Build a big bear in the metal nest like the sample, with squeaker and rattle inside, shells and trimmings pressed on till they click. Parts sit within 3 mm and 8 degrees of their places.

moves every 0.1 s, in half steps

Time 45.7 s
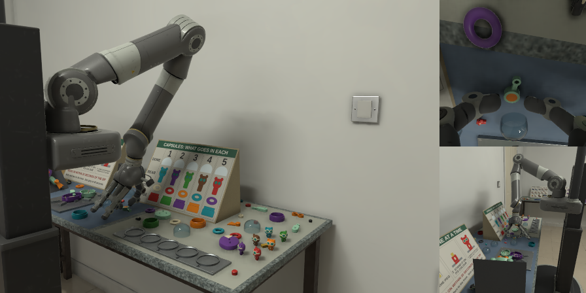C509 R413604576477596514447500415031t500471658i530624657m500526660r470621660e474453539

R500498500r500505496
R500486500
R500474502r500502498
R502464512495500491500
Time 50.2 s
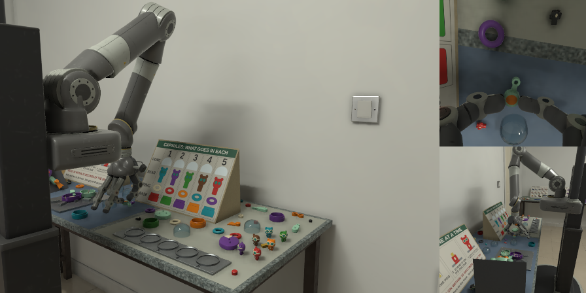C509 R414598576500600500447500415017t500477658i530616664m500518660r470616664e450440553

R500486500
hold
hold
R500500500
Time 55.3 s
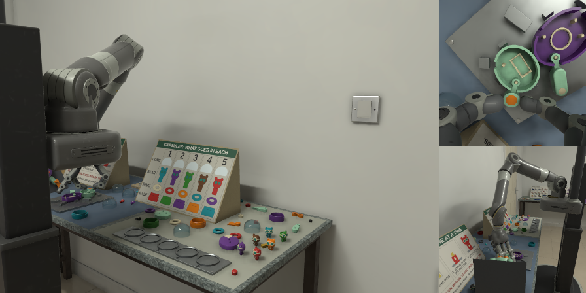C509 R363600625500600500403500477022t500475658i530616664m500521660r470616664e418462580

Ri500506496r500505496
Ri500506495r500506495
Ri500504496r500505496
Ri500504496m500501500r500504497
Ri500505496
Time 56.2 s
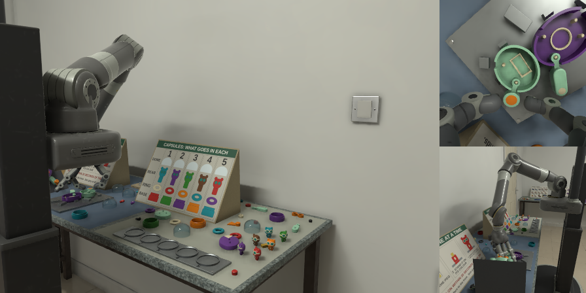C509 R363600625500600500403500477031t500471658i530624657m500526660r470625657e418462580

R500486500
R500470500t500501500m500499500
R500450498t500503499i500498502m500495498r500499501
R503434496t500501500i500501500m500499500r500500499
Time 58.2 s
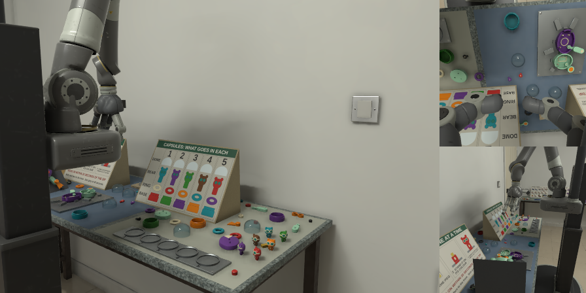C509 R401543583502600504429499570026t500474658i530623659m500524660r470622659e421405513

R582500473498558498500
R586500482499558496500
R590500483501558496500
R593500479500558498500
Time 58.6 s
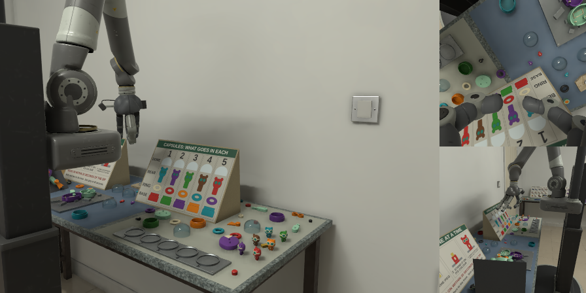C509 R423543577505600502473499596026t500474658i530623659m500524660r470622659e418403508

R596500472498558498500
R597500466499558496500
R596500461499558496500
R593498455499558496500
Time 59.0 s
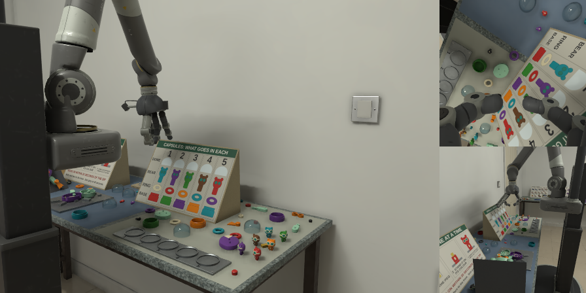C509 R445543569506600498518500598026t500474658i530623659m500524660r470622659e420403505

R588498450499558496500
R580500447499558496500
R572500445499558496500
R566500444498558498500
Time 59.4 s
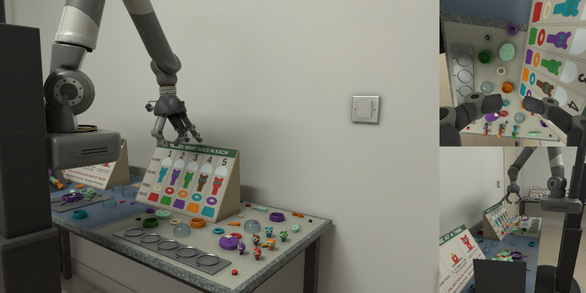C509 R462543557506600495560500580026t500474658i530623659m500524660r470622659e421403503

R558500445498558498500
R551500448496558497500
R544500453496558497500
R540500456496558497500e518504491
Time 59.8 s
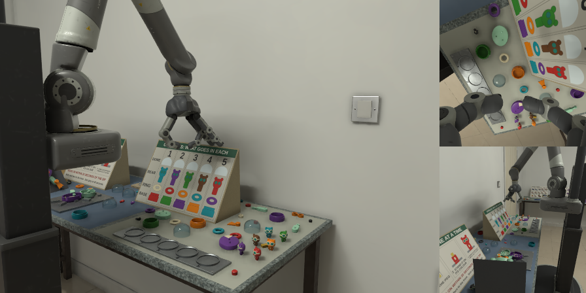C509 R472543547504600491587501549026t500474658i530623659m500524660r470622659e424403501

R537500462496558497500
R536500468496558499500
R538500478496558499500
R543500487496558499500
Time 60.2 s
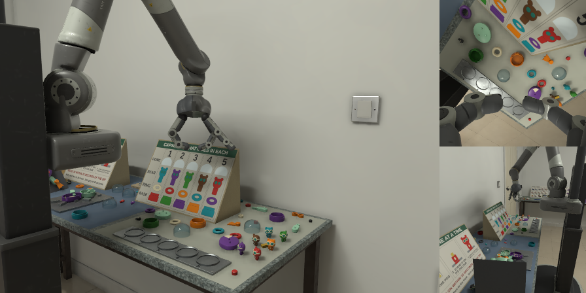C509 R482543539499599487600501500026t500474658i530623659m500524660r470622659e429405501

R549500496498558500500
R556500503498558500500
R559500508498558500500
R561500512498556500500
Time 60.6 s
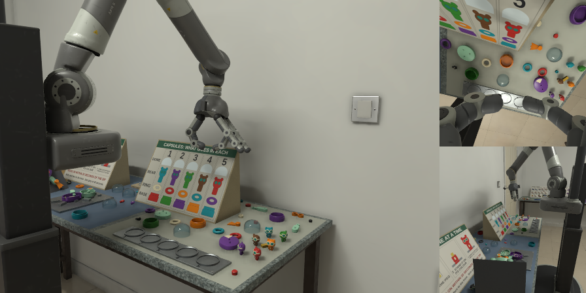C509 R494543540493599488589501455026t500474658i530623659m500524660r470622659e440408503

R560500516498556500500
R559500520498558502500
R559502524498558502500e550530515
R558502528498558500500e546530514
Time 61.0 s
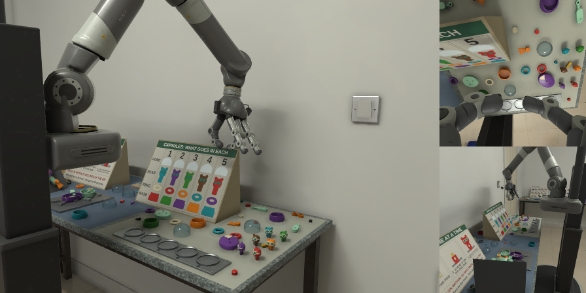C509 R508543545487599490560500420026t500474658i530623659m500524660r470622659e451415507

R558500530498558500500
R557500534500558502500
R556500540500558502500
R556500542500558500500
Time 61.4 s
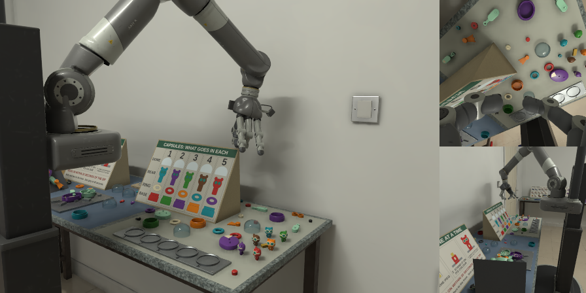C509 R520543553482598496519500402026t500474658i530623659m500524660r470622659e460422512

R555500546500558500500
R555502548502558500500
R554510552502558500500
R552522553502558500500e536544524
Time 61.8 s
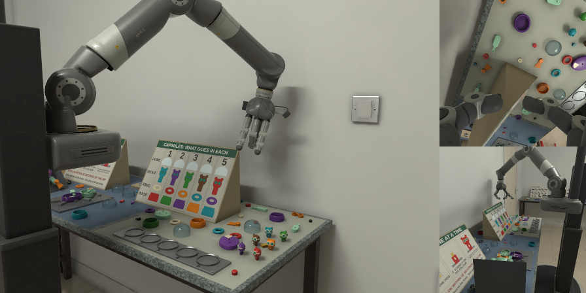C509 R532545565481598505473500404026t500474658i530623659m500524660r470622659e468431518

R546546554502554500500e538552527
R542570552502546500500e539560531
R532590540502536500500e538562529
R522600528502524498500e534560524
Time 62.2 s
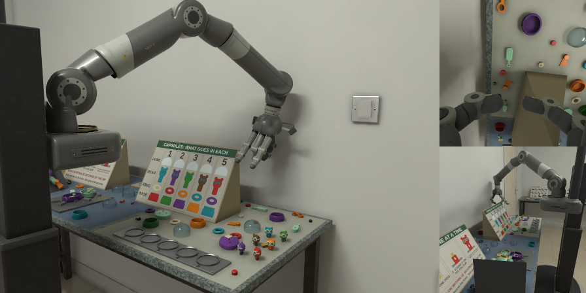C509 R541561575482598511443499418026t500474658i530623659m500524660r470622659e476444525

R511606516500514498500e530558517
R505600507500508498500
R501568504
R500532500
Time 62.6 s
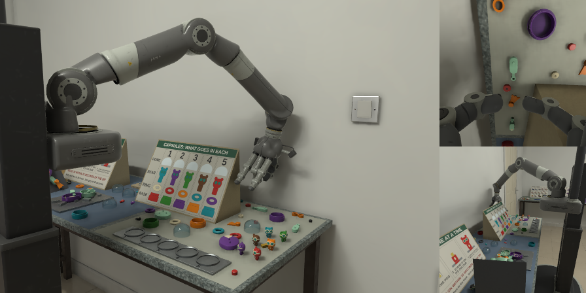C509 R542579577483598512439499421026t500474658i530623659m500524660r470622659e482456529

R498524498
R498536498
R500554500
R500562500
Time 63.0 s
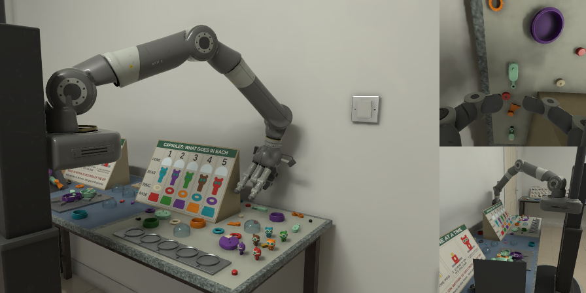C509 R542587577483598512439499421026t500474658i530623659m500524660r470622659e484461529

R500542500
hold
hold
hold
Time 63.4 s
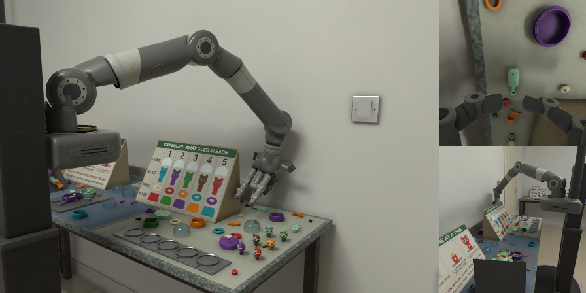C509 R542592577483598512439500421026t500474658i530623659m500524660r470622659e485464530

R500514498496498497500
R501530496490494496500
R501538496489492496500
R503540496490492496500
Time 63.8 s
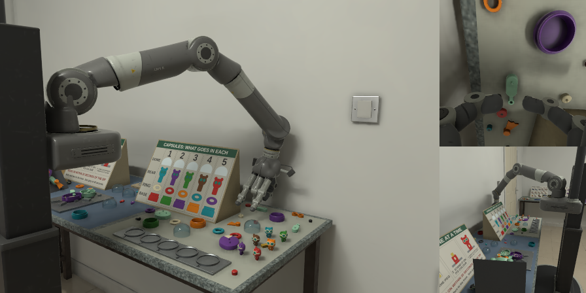C509 R542599576485599505443496418026t500474658i530623659m500524660r470622659e485468534

R503536496
R500528498
R500516500
R500508500
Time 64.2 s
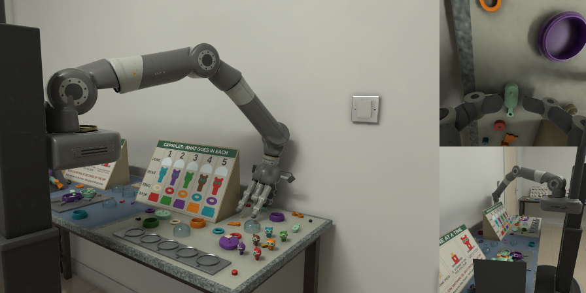C509 R542604576485599504444495418026t500474658i530623659m500524660r470622659e486473536

R500504500
hold
hold
Rt500504500i500502498m500496500r500502498
Rt500505500m500495500
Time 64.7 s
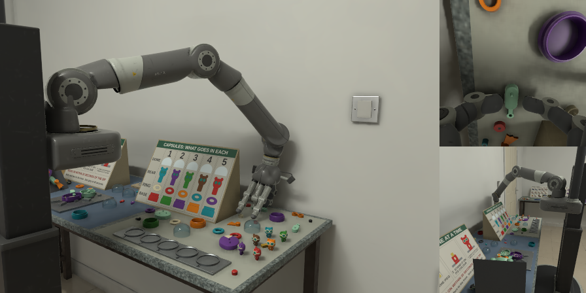C509 R543605576486599504444495418025t500475658i530623659m500523660r470622659e486474536

Rm500495500
Rt500503500m500495500r500503497
Rt500503500m500495500
Rt500503500m500495500
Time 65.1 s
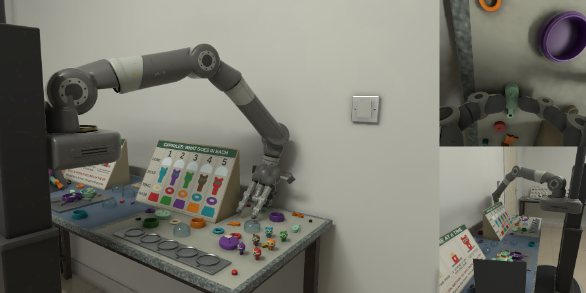C509 R543605576486599504444495418014t500479658i530622659m500517660r470621660e486474536

Rt500504500m500495500
Rt500500499m500498499
Ri500500499r500502498
R500500500i500499501r500500499
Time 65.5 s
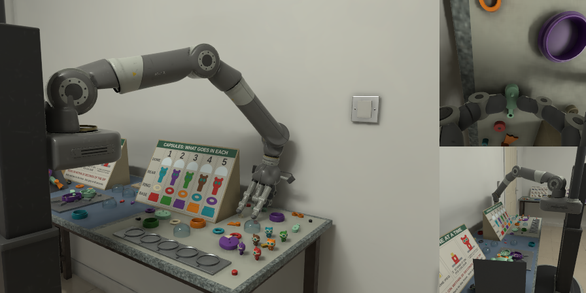C509 R543605576486599504444495418013t500479658i530620661m500515660r470620661e486473536

R500496500
R500492500t500502499i500501499m500498499r500501499
R500490500
R500486500
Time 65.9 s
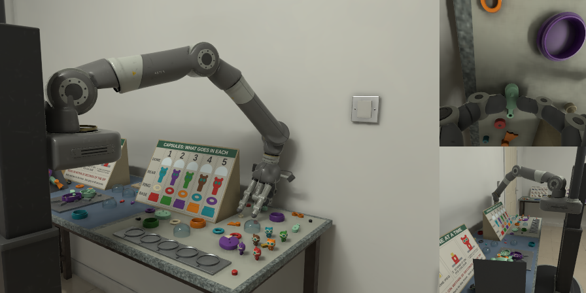C509 R543603576486599504444495418013t500479658i530620661m500515660r470616664e485472535

R500480500t500502500i500498501
R500476500i500497502e497482491
R500476500i500496503
R500480500
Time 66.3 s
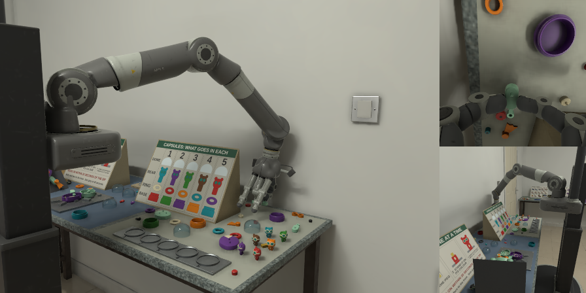C509 R543598576486599504444496418012t500480658i530616664m500515660r470616664e485469534

R498486500
hold
hold
R502500500
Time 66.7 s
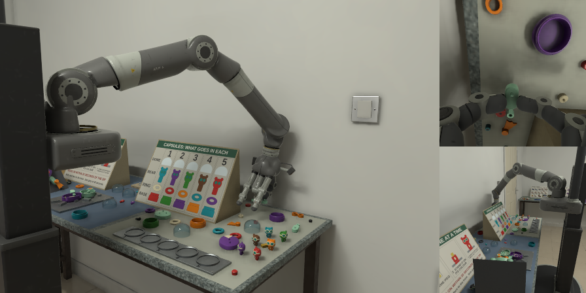C509 R542596576486599504444495418012t500480658i530615665m500515660r470616664e484468534

hold
R500498500
R500486500
R500470500
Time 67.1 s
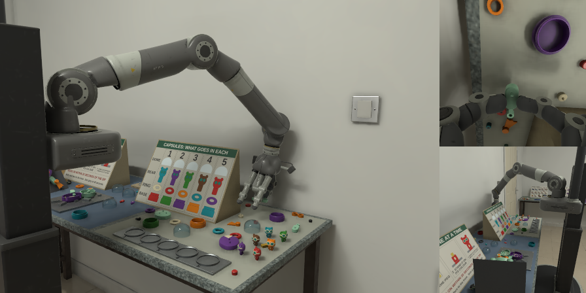C509 R543595576486599504444495418012t500480658i530615665m500515660r470616664e484467534

R500450500
R498434500
R498414500
R500400500
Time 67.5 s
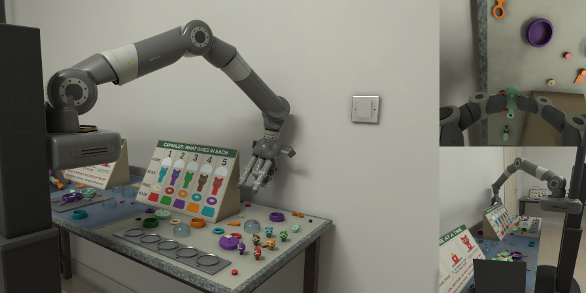C509 R543578576486599505443496418012t500480658i530615665m500515660r470616664e480457533

R500392500e478446486
R500392500498500502500e476450484
R500392500
R496396501500496502500
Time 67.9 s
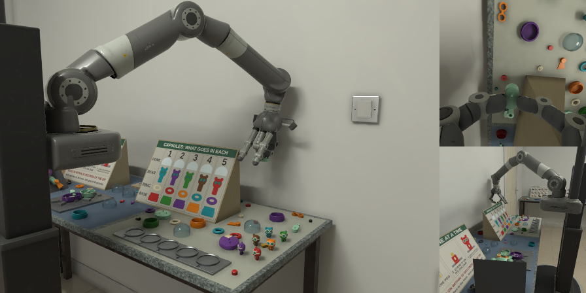C509 R542554576486599504444495418012t500480658i530615665m500515660r470616664e474445530

R478406500500482502500
R457418501500466500500
R439446502500452500500
R429472502498442502500
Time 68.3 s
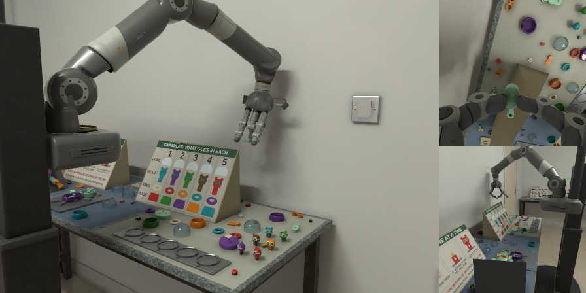C509 R532538576486599500470496405012t500480658i530615665m500515660r470616664e466433527

R427490502498440502500
R427498502500440502500e468466484
R425500501500440502500
R425502499500440500500
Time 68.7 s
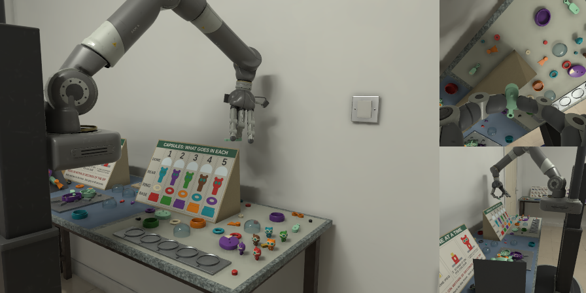C509 R515538576487599493517495402012t500480658i530615665m500515660r470616664e458425524

R425502501500440500500
R422502503498442502500
R424502503498442502500
R425502501500442502500
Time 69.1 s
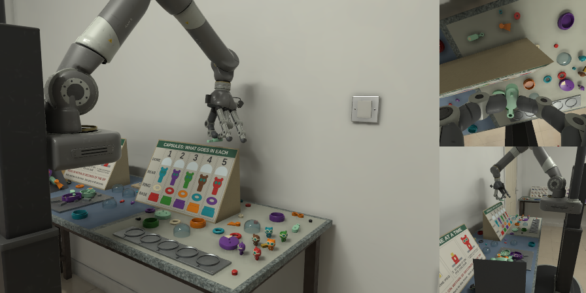C509 R500538576491599488555495416012t500480658i530615665m500515660r470616664e449418522

R423500501500442500500
R422500503500440500500
R422502503500440502500
R423502501500442502500e468480484
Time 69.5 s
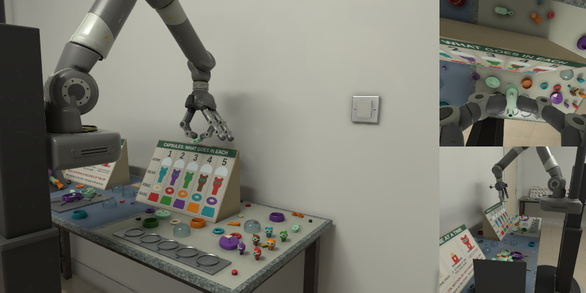C509 R481539576498599485589495455012t500480658i530615665m500515660r470616664e440413520

R423502501500442502500e468482484
R422502503500442500500e466482486
R420502505500442500500
R420502503500442502500
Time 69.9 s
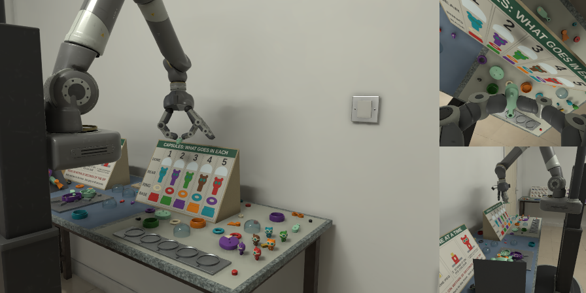C509 R463539577505599486600495500012t500480658i530615665m500515660r470616664e432408516

R420502503500442502500
R422500503500442502500
R422500505500442502500
R422502505500442500500
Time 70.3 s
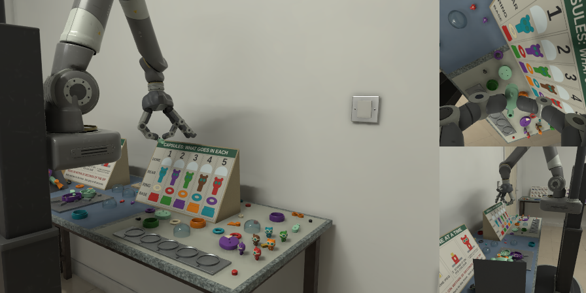C509 R446540578510599489589495544012t500480658i530615665m500515660r470616664e424405514

R422502505500440500500
R422502507500440502500
R421502509500442502500
R421502509500442502500
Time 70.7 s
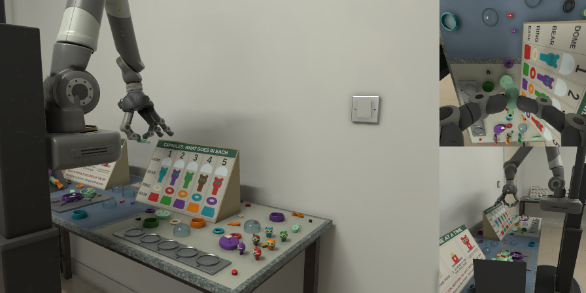C509 R428540580514599495559495580012t500480658i530615665m500515660r470616664e417404512

R419502509500442502500
R419502509500442502500
R420502507500442502500
R418502504500442500500
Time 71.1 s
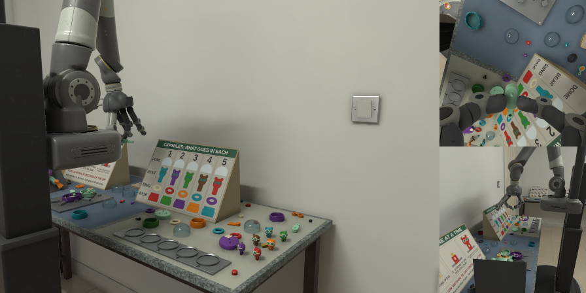C509 R410541581515599501517496598012t500480658i530615665m500515660r470616664e412403511

R418502504500442500500
R416502502500440502500
R418502502500440502500
R419502500500442502500e502504511
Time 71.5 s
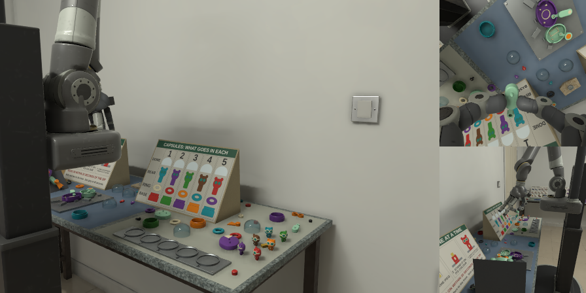C509 R391541582513599508471496596012t500480658i530615665m500515660r470616664e410403512

R419502500500442502500
R420502503500442502500
R418504504500442502500
R418508504500442502500
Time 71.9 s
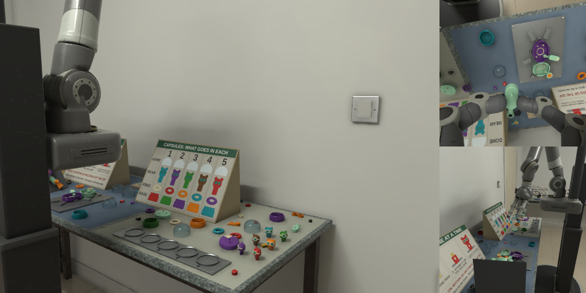C509 R373542582508599512431497573012t500480658i530615665m500515660r470616664e411404517

R418522506500442502500
R422540507500444502500
R434566507500452502500
R446586505502462500500
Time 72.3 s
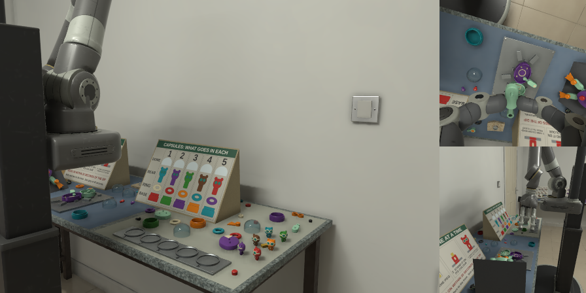C509 R356553584502599514408497540012t500480658i530615665m500515660r470616664e412411534

R461598504502472500500
R473602502500480502500
R484604501502488502500e464560579
R492596501502492500500e460556566
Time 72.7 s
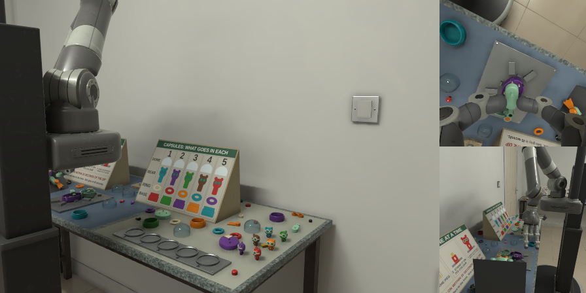C509 R350577584500599514404497526012t500480658i530615665m500515660r470616664e404424555

R496564499
R500530500502500502500
R502522500502500502500
R502534500
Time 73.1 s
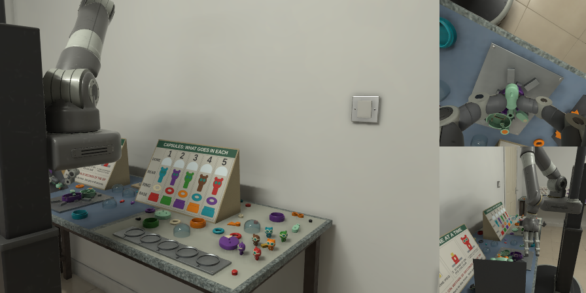C509 R350585584500599514403496525012t500480658i530615665m500515660r470616664e399431561

R498552500
R498560500
R500540500500498500500
hold
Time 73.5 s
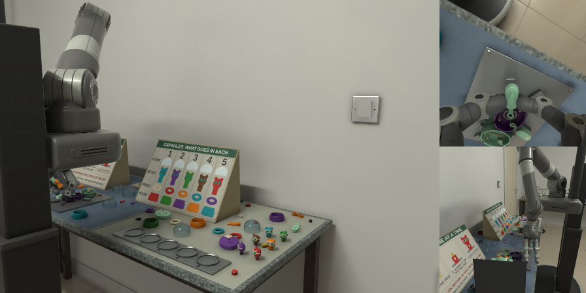C509 R350595585500599514403497524012t500480658i530615665m500515660r470616664e394438567

R502498500502500500500
R500498498
hold
R500500500
hold
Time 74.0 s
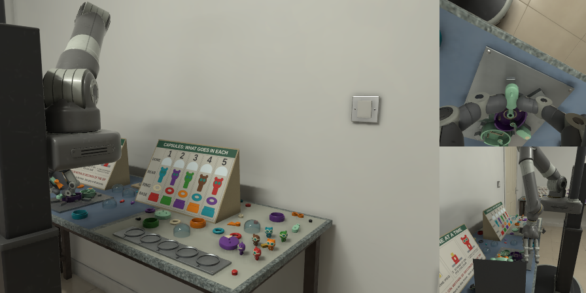C509 R350595585500599514403496524012t500480658i530615665m500515660r470616664e393438567

R502502500500498500500
R502504502500496500500
R502506502500496500500
R500506500
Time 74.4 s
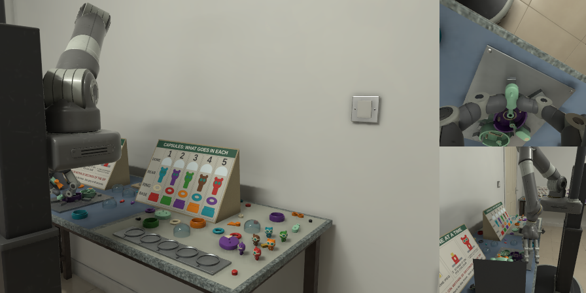C509 R350596585499599514402496522012t500480658i530615665m500515660r470616664e393439567

R500508500
R500510500
R500510500
R500510500
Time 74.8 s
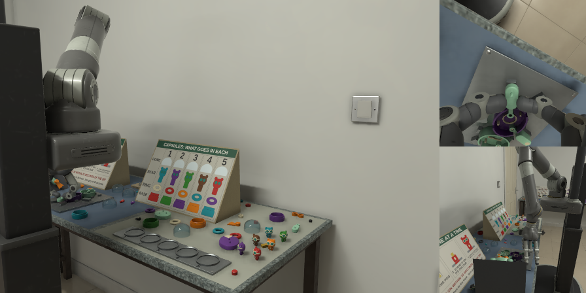C509 R350598585499599514403496522012t500480658i530615665m500515660r470616664e393441569

R500508500
R500508500
R500506500
R500504500
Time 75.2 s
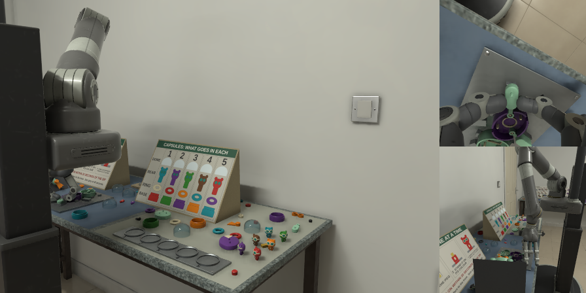C509 R350600585499599514402496522012t500480658i530615665m500515660r470616664e392442570

hold
hold
Rm500499500r500503498
Rt500501500r500501499
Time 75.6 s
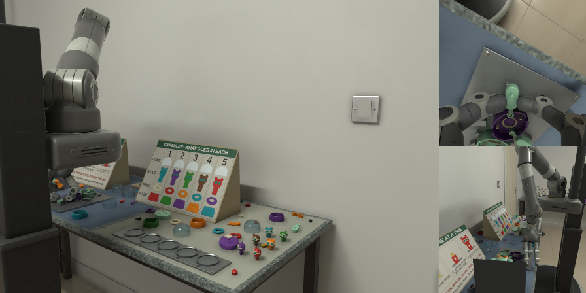C509 R350600585499599514402496522012t500480658i530615665m500515660r470616664e392442570

Rt500499500m500501500r500499500
Rt500497500m500502500r500499501
Rt500496500m500504500
Rt500495500i500503498m500507500r500502499
